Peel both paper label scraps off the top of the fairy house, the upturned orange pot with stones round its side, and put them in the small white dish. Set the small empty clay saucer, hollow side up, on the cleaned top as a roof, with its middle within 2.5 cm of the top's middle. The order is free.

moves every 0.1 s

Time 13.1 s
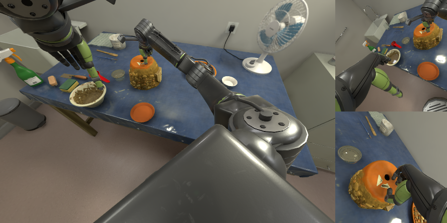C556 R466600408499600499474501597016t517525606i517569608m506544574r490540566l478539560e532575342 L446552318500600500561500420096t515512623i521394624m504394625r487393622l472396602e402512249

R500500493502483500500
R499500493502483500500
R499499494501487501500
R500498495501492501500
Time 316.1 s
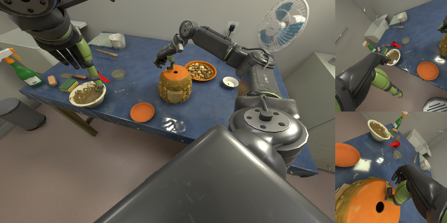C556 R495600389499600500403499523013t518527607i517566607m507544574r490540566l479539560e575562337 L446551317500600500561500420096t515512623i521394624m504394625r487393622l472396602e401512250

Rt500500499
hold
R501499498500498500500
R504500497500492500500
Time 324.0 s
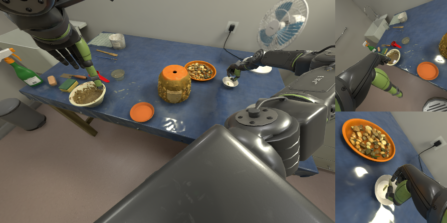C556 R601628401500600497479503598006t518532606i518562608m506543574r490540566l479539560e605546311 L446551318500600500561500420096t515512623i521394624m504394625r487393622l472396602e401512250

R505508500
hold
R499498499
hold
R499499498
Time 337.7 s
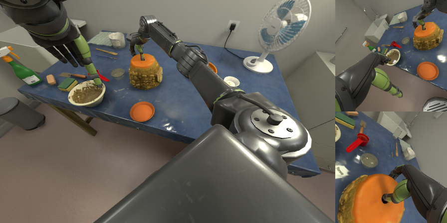C556 R454599418496600502425496566055t517512625i523581625m506582625r490543556l478542551e522563343 L447549317500600500561500420096t515512623i521394624m504394625r487393622l472396602e402510248

hold
hold
R500498496500500499500t500523496i499489499m500490498
R500500496499500498500t500508500i500496500m500496500
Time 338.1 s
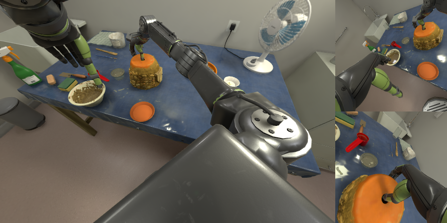C556 R454600419497600503425496566055t517512625i523582625m505582625r490543556l478542551e521562343 L447550317500600500561500420096t515512623i521394624m504394625r487393622l472396602e403510248

R500498497t500499500i500501500m500501500
R499498498t500497500i500503500m500503500
R499499498498500498500t500496500i500505500m500505500
R499501498t499494499i500506500m500505500r500498504l500500503
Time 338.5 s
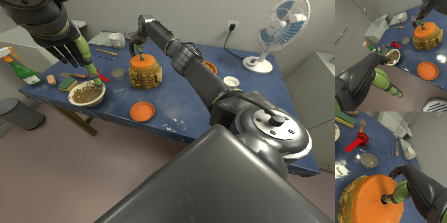C556 R453599420498600501425498566063t517507625i523585625m505586626r490543556l478542551e515559343 L447549317500600500561500420096t515512623i521394624m504394625r487393622l472396602e402510249

Rt498495499i500503500m501503500r500499504l500499503
R501500498t498498500r500498507l501498506
Rt498501500r500499504l500499503
Rt499502500r500500503l500500503
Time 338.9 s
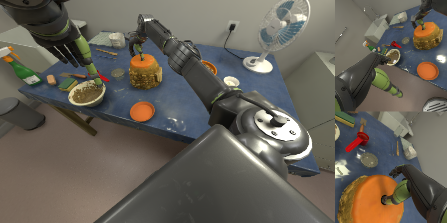C556 R453600420499600500425499566070t515503624i523588625m506589625r490541563l478540556e514557342 L447550317500600500561500420096t515512623i521394624m504394625r487393622l472396602e402510249

Rr500500502l500500502
Rt500501500r500500502
Rr500500502
Rr500500502l501500501
R501499497
R502499496l500499501
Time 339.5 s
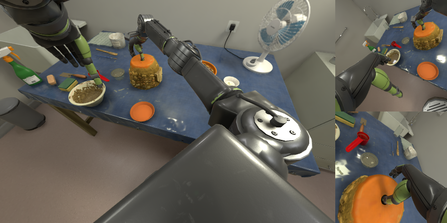C556 R453600420499600500425499566069t515505624i523588625m506589625r490541566l479540559e514557342 L447550317500600500561500420096t515512623i521394624m504394625r487393622l472396602e402510249

hold
hold
hold
R500491497501500501500
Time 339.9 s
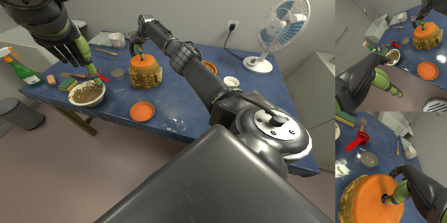C556 R453600420499600500425499566069t515505624i523588625m506589625r490541566l478539560e515558342 L447550317500600500561500420096t515512623i521394624m504394625r487393622l472396602e402510249

R500483497l501500500
R501477498
R500473498
R500470497
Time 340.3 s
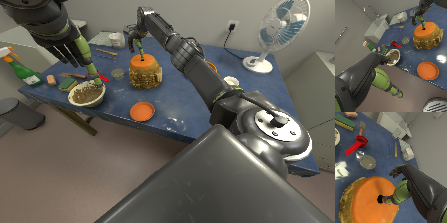C556 R453592420498600501425498566069t515505624i523588625m506589625r490541566l479539560e515555343 L447550317500600500561500420096t515512623i521394624m504394625r487393622l472396602e402510249

R500472497
R500482497
hold
hold
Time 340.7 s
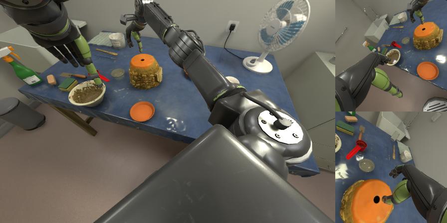C556 R453584419499600501425498566069t515505624i523588625m506589625r490541566l479539560e514550343 L447550317500600500561500420096t515512623i521394624m504394625r487393622l472396602e402510249

hold
hold
Rt500498500i500503500m500501500r500499501
Rt500493500i499508500m499505500r500496511l500499504
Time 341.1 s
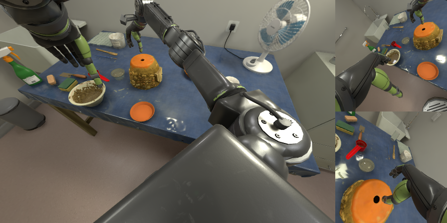C556 R453584419499600501425498566071t515504624i523590626m506589625r490540567l479539560e514550342 L447550317500600500561500420096t515512623i521394624m504394625r487393622l472396602e402510249

Rt500487499i498511500m499512500r498511540l500501526
Rt500486499i498514499m498515500r497547553l497524546
Rt500490499m498512500r497565539l492559538
Rr500546514l490562514
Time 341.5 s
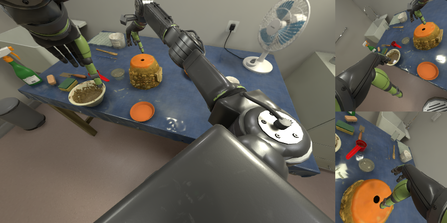C556 R453584419499600501425498566096t515488623i521606624m504605626r487591624l473580610e514550342 L447550317500600500561500420096t515512623i521394624m504394625r487393622l472396602e402510249

Rr501521499l496538495
Rr500511498l501512495
R500498496t500505501i500492501m500494499r500499498l502494503
R499498487499500499500t500515501i500484501m500488499r500490499l501494503
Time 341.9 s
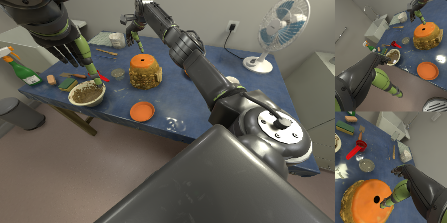C556 R453584419499600501425498566095t515492624i521600625m504602625r488600622l472598606e515551343 L447550317500600500561500420096t515512623i521394624m504394625r487393622l472396602e402510249

R497498475498499497500t500515501i500486501m500489500l500491504
R496499465496499495500t500512500i500488500m500487500r500488500l500489503
R495499460495500494500t500511500i500488500m500488500r500487500l500488502
R494499459494500493500t500512500i500489500m500488500r500488500l500489500
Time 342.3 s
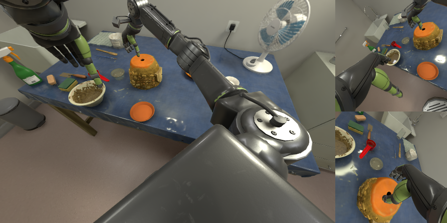C556 R452584404506600495425508565060t515509625i521582625m504586625r488584621l473583610e521557344 L447550317500600500561500420096t515512623i521394624m504394625r487393622l472396602e402510249

R494499459494499493500t500512500i500488500m500488500r500488500
R494501459493499493500t500510500i500488500m500488500r500488500l500492499e499501500
R495503459493499493500t500509500i500495500m500488500r500493500l500496500
R496504460494499493500t500503500i500496500m500495500r500495500l500495500
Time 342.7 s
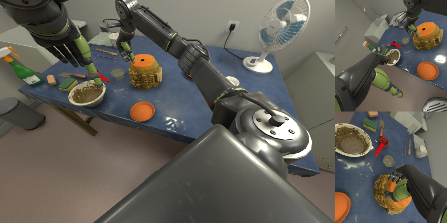C556 R450586387517598486425522563034t515522625i521571626m504571625r488571621l472575609e523559344 L447550317500600500561500420096t515512623i521394624m504394625r487393622l472396602e402510249

R496508460494499492500t500503500m500496500l500496500
R496512461494499493500m500499500
R497515462493499493500t501510498i500494499m500497499
R499518464493499493500t500504499i500497499m500499500
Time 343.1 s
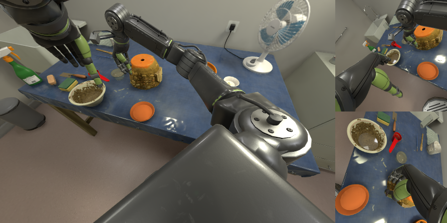C556 R449591371527594478428535559024t516528624i521566625m504568625r488569622l472571609e521563344 L447550317500600500561500420096t515512623i521394624m504394625r487393622l472396602e402510249

R500521466494499493500t499500500i500501500
R500524468494500493500t499497501
R500526469494500492500
R500529473494499493500
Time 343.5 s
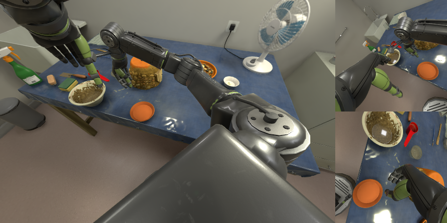C556 R450602357538588470432548555028t515525624i521568625m504568625r488569622l472571609e519570342 L447550317500600500561500420096t515512623i521394624m504394625r487393622l472396602e402510249

R501532478494499493500
R502536484494499493500
R502537490495499494500
R502531494e498510496
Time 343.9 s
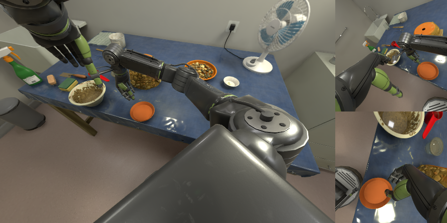C556 R450618351546581464436558550028t515525624i521568625m504568625r488569622l472571609e517577339 L447550318500600500561500420096t515512623i521394624m504394625r487393622l472396602e403510249

R502521496499500499500
R502510498
hold
R500499499501500500500
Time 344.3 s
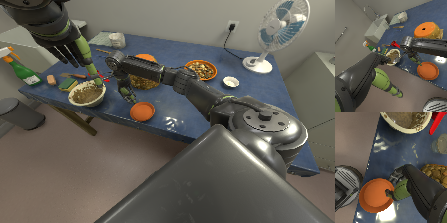C556 R451623351546581463436559550028t515525624i521568625m504568625r488569622l472571609e518579338 L447550317500600500561500420096t515512623i521394624m504394625r487393622l472396602e402511249

hold
R500500499
R499507499
R499515499
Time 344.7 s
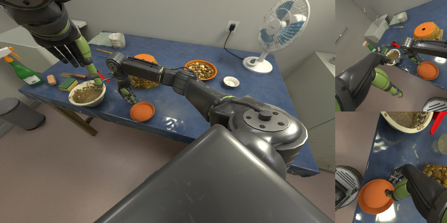C556 R450625351546581464436559550028t515525624i521568625m504568625r488569622l472571609e517579338 L447550318500600500561500420096t515512623i521394624m504394625r487393622l472396602e402511249

R499516499
R500513499
R500507498
hold
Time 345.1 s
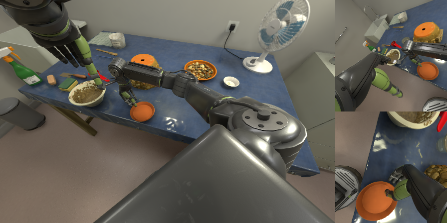C556 R450630351546581464436559550028t515525624i521568625m504568625r488569622l472571609e517582337 L447550318500600500561500420096t515512623i521394624m504394625r487393622l472396602e402511249

hold
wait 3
R500499501
hold
hold
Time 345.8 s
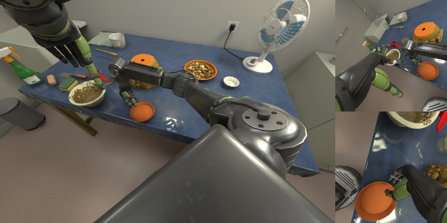C556 R450630351546581464436559550028t515525624i521568625m504568625r488569622l472571609e517582337 L447550318500600500561500420096t515512623i521394624m504394625r487393622l472396602e402511249

hold
R500499499t500505500i500495500m500495500r500495500l500495500
R500500499
R500501499t500505500i500495500m500495500r500495500l500495500
R500502499t500505500i500495500m500495500r500495500l500495500
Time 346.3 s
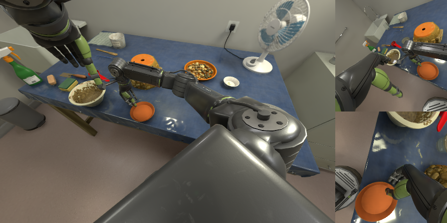C556 R450630351546581464436559550018t515530624i521563625m504563625r488565622l472566609e517582337 L447550318500600500561500420096t515512623i521394624m504394625r487393622l472396602e402511249

R500502499t500504500i500495500m500495500r500495500l500495500
Rt500505500i500495500m500495500r500495500l500495500
R501500498t500505500i500495500m500495500r500495500l500495500
Rt500505500i500495500m500495500r500495500l500495500
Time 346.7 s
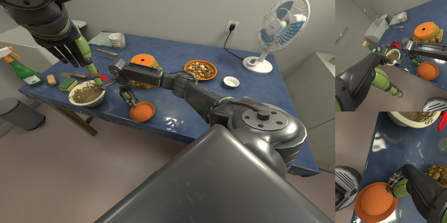C556 R450631351546581464436559550006t515536625i521557626m504557625r488558622l472559609e517582336 L447550318500600500561500420096t515512623i521394624m504394625r487393622l472396602e402511249

Rt500505500i500494500m500495500r500495500l500495500
Rt500501500i500497500m500499500r500493500l501494500
R500494499t502516494i499493497m500496498
R500489499t504530485i499487493m501493495
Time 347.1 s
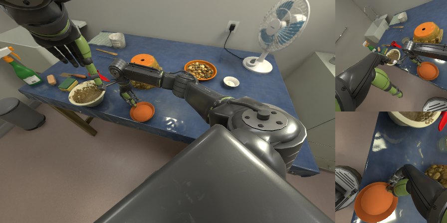C556 R450631351546581464437559550002t515538625i521554626m504555626r488551622l472553609e517582337 L447550318500600500561500420096t515512623i521394624m504394625r487393622l472396602e402511249

R500482500t505537479i498481490m501489494l500499500
R502476501t503528486i498484492m501491495
R505469503t502525488i497484493
R507467504t503529485i498482491m501490495r500495498
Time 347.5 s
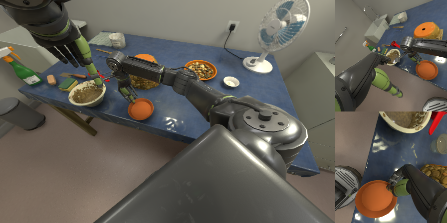C556 R451622352546581464436558550000t516540624i520555625m504555625r488550622l472552609e518579338 L447550317500600500561500420096t515512623i521394624m504394625r487393622l472396602e403511249

R505478503t504532482i500480490
R502491500t504534481i499479490m500490495r500498499
Rr500501500
hold
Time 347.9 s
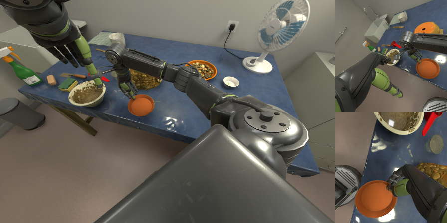C556 R453616353546581464436558550000t516540624i522555625m503555625r488547621l472552609e519577339 L447550317500600500561500420096t515512623i521394624m504394625r487393622l472396602e402511249

R501497500499499499500
R506488505498496499500r501498499
R510479511498493499500
R512475513498489499500
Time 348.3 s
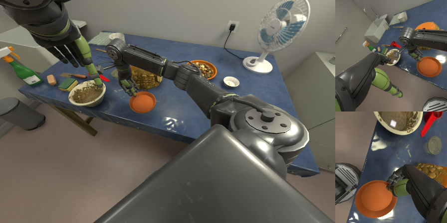C556 R455612356549580465434560546000t516540624i522555625m503554625r488547620l472552609e519574340 L447550317500600500561500420096t515512623i521394624m504394625r487393622l472396602e403510249

R511475511498486498500
R509474510498484498500
R507474509498482498500e497476504
R507474510498482497500e497470504
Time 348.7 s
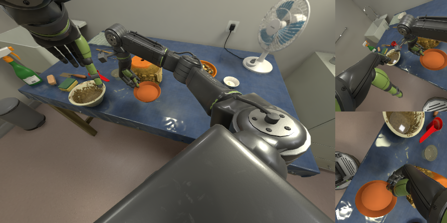C556 R459602361557578475427562527000t516540624i522555625m503554625r488547620l472552609e518566342 L447550317500600500561500420096t515512623i521394624m504394625r487393622l472396602e402510249

R509473511498483497500e497470503
R508473512498483498500e494474501
R507474513499483498500e492474500
R505478511499482497500t502533482m502489495r500498499e491476498
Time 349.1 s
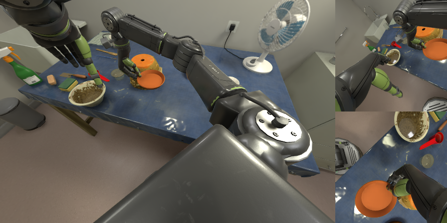C556 R463591367564576489424565506000t516540624i522555625m503554625r488547620l472552609e517554343 L447550317500600500561500420096t515512623i521394624m504394625r487393622l472396602e402511249

R503482509499482497500
R501487507499483498500
R500490505500483499500
R500492504501482500500
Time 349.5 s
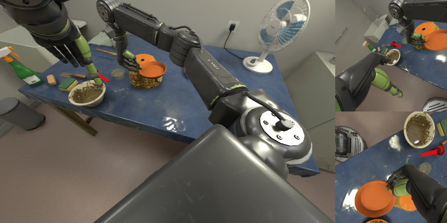C556 R464586372567574506427567486000t516540624i522554625m504555625r488546620l472552609e514549342 L447550317500600500561500420096t515512623i521394624m504394625r487393622l472396602e403510249

R500493504500482500500
R500493505500482499500
R500494505500483499500
R499494504500483500500
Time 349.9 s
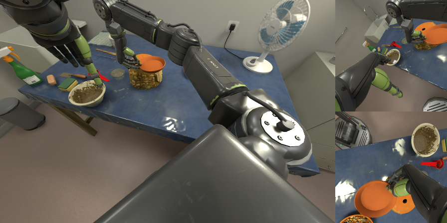C556 R464583375563574523433567467000t516540624i522554625m504555625r488546620l472552609e513547342 L447550317500600500561500420096t515512623i521394624m504394625r487393622l472396602e403510249

R499495504500482500500
R499496504501482500500t502533481m500489494r500500501
R499497504501483499500
R499498505500483499500
